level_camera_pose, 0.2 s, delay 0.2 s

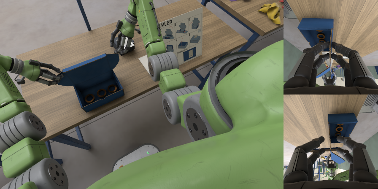R -126 521 536, -50 82 -28, 47 -2 -88, 31, tips 18 -23 146, 18 24 147, -18 24 146, -18 -24 147. L -409 562 385, 51 82 25, -47 2 88, 0, tips 18 7 146, 18 -7 146, -18 -7 147, -18 7 146. Base. Camera 1553, 0 89 46, 100 0 0
R468630384450582472547498412031t500500500i500500500m500500500r500500500 L398640346551582525453502588000t500500500i500500500m500500500r500500500 B500500500

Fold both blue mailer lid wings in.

R464637382448582477547505412018t500507501i500492500m500494500r500508500 Lt500491496i500512494m500514494r500490496
